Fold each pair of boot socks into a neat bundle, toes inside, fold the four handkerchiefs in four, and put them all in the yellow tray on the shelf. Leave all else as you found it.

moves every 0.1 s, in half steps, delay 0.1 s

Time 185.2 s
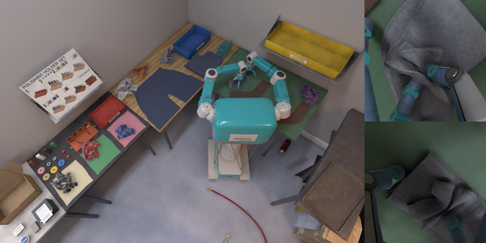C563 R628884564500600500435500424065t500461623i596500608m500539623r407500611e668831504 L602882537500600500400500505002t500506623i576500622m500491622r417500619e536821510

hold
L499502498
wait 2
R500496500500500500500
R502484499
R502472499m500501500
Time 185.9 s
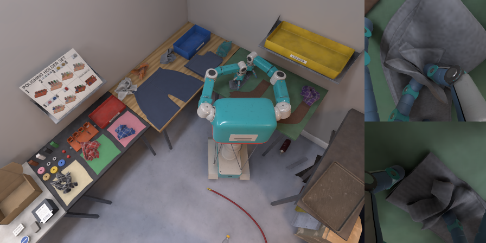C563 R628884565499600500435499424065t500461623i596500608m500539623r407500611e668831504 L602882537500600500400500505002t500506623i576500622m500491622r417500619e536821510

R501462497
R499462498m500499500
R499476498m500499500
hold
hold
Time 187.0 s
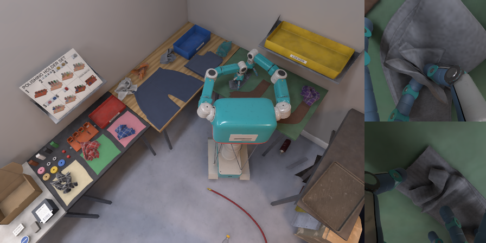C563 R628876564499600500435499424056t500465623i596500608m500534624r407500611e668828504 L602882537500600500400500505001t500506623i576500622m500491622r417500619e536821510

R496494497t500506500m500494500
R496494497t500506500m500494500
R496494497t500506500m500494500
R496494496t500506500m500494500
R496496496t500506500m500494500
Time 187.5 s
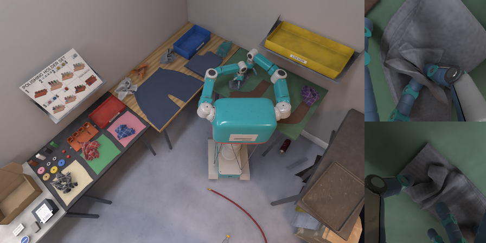C563 R627876564500600500435500424038t500475623i596500608m500526624r407500611e668827504 L602882537500600500400500505001t500506623i576500622m500491622r417500619e536821510

R496496497t500506500m500494500
R496496497t500506500m500494500
R496494497t500506500m500493500
Rt500506499m500493499
Rt500506499m500493499
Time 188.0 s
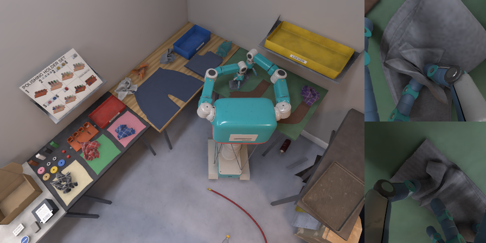C563 R626875563500600500435500424019t500484623i596500608m500517624r407500611e668827504 L602882537500600500400500505001t500506623i576500622m500491622r417500619e536821510

Rt500505500m500494500
Rt500504500m500495500
R499504498t500503498i499500501m500494497r497500497
R499508498t500510495i497500503m500484491r499500499
R500512500t500503499i500500501m500495498r497500497
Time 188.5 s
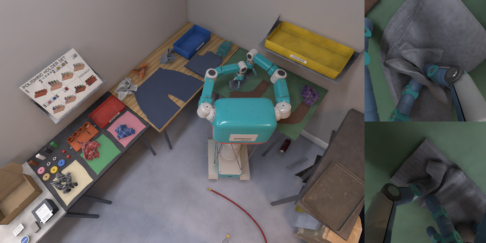C563 R626876563499600500435499424003t500492622i596500609m500508622r407500612e668827504 L602882537500600500400500505001t500506623i576500622m500491622r417500619e536821510

R502512499t500506497i497500503m500491495r499500499
R501512497t500499500i495500504m500499500r503500502
R501510497t500497502i502500498m500505503r494500495
R500510500t500498502i503500497m500505503
R500510500
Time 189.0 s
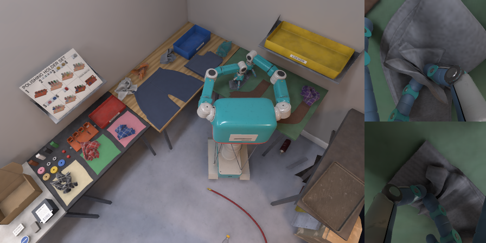C563 R626880563500600500435499424001t500492622i594500611m500506622r408500613e668830504 L602882537500600500400500505001t500506623i576500622m500491622r417500619e536821510

R499506498r497500497
Ri501500499
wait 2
Rr498500498
R500500500
Rr498500498
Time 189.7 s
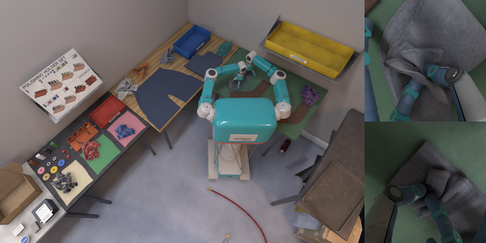C563 R626881563500600500435500424004t500492623i596500608m500508623r406500611e668830504 L602882537500600500400500505001t500506623i576500622m500491622r417500619e536821510

R501502497
R501502497
Rr498500498
R500500500
R499502498
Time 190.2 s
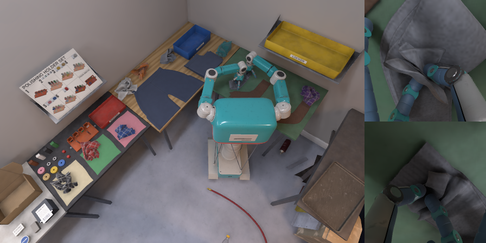C563 R626882563500600500435500424004t500492623i596500608m500508623r407500612e668831504 L602882537500600500400500505001t500506623i576500622m500491622r417500619e536821510

Rr498500498
hold
Rr498500498
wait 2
R500498500
R503500501r496500497
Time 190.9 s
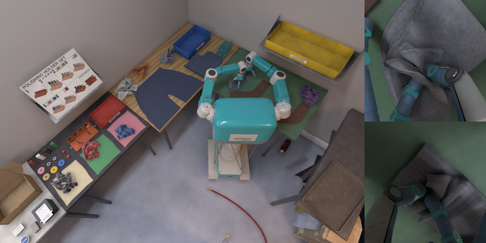C563 R626883563500600500435500424004t500492623i596500608m500508623r410500614e668831504 L602882537500600500400500505001t500506623i576500622m500491622r417500619e536821510

R504500503
R505500506
R506500508r497500497
R506500508r497500497
R508500507r497500497
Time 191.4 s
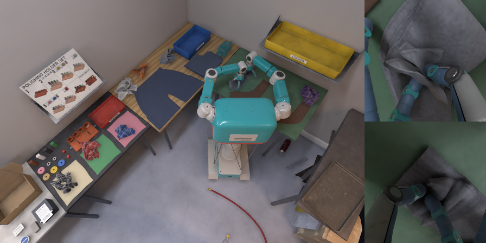C563 R627883565500600500435499424004t500492623i596500608m500509623r406500611e667831504 L602882537500600500400500505001t500506623i576500622m500491622r417500619e536821510

R508500507
R506500508
R506500508
R508500507
R508502507
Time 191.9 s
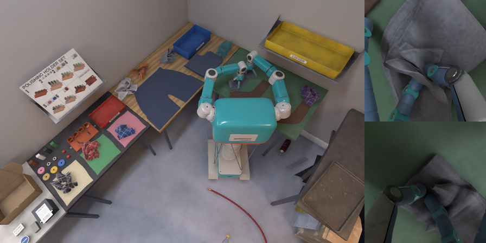C563 R629884567499600500435499424004t500492623i596500608m500509623r407500611e665831504 L602882537500600500400500505001t500506623i576500622m500491622r417500619e536821510

R509502509
R509502509
R509500509
R509502509
R509502509m500498499
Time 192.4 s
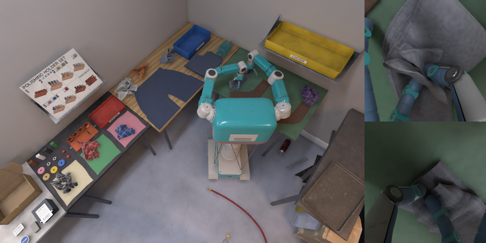C563 R631884570499600500435499424005t500492623i596500608m500510624r407500611e663831504 L602882537500600500400500505001t500506623i576500622m500491622r417500619e536821510

R508500507
R508502507m500497499
hold
Rm500497499
Rm500497499
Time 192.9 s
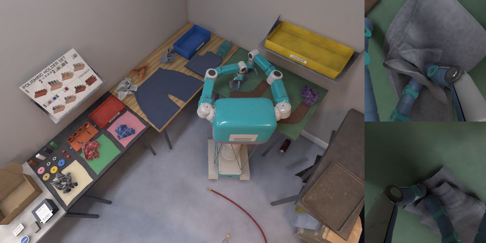C563 R632884571499600500435499424004t500492623i596500608m500509623r407500611e661830505 L602882537500600500400500505001t500506623i576500622m500491622r417500619e536821510

hold
R502500499t500499500
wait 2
Rt500499501
Rt500499501
hold
Rm500500501
hold
Rt500498501
R500498500t500497501m500502501
R502490499t500488500m500512500
R501482497t500484500m500517500
R500478496t500488499m500515499
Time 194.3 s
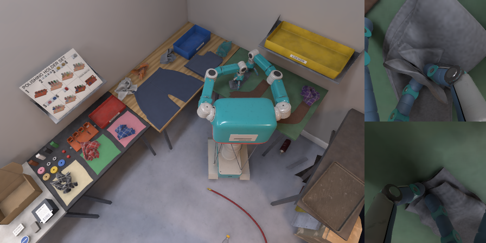C563 R633884571499600500435499424009t500488624i596500608m500510624r407500611e661830505 L602882538500600500400500505001t500506623i576500622m500491622r417500619e536821510

R497478495t500497500m500506500
R494484492t500502500
R493492490m500498500
R494500487
R494504487
